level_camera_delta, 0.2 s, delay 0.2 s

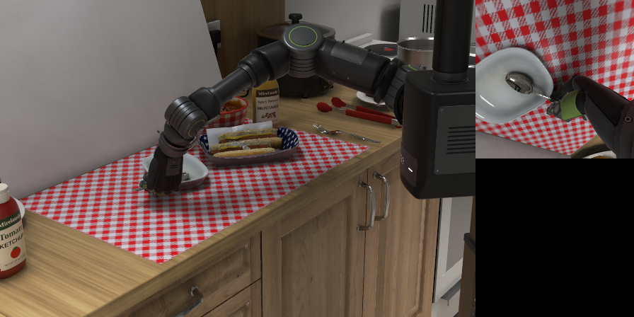R -202 676 1610, -61 40 68, 14 90 -40, 7, tips 16 39 113, 26 62 112, 7 61 114, -12 47 57, -26 46 52. Camera 712, -1 36 93, 100 2 0

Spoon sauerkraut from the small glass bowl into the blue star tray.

R500500500500500500511t501494501i500505501m500506500r500499507l500499506
